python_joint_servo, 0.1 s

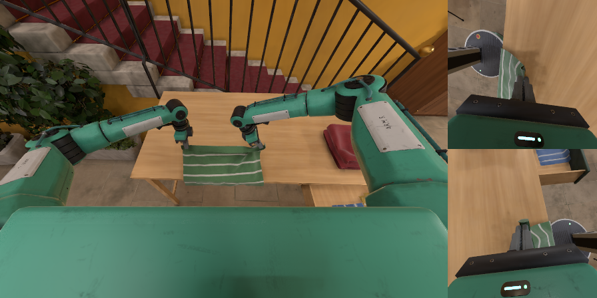R joints 84 19 -119 87 83 -95 -19, 548 -184 977, -15 -56 -81, -99 4 16, 3. L joints 61 39 -80 96 74 -89 -34, 543 189 980, -16 0 -99, 99 0 -16, 2. Torso joints 830. Base. Head 0 57. Camera 127 1 1606, 54 0 -84, 0 -100 0
right.servo_j([1.467, 0.323, -2.073, 1.511, 1.449, -1.650, -0.335])
right.gripper.move(0.003)
left.servo_j([1.064, 0.679, -1.396, 1.681, 1.300, -1.553, -0.592])
left.gripper.move(0.002)
torso.move(0.830)
base.move(0.000, 0.000, 0.000)
head.move(0.002, 1.001)

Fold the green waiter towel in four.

right.servo_j([1.448, 0.301, -2.064, 1.415, 1.457, -1.647, -0.406])
right.gripper.move(0.001)
left.servo_j([1.069, 0.640, -1.394, 1.589, 1.311, -1.553, -0.646])
head.move(0.002, 0.999)
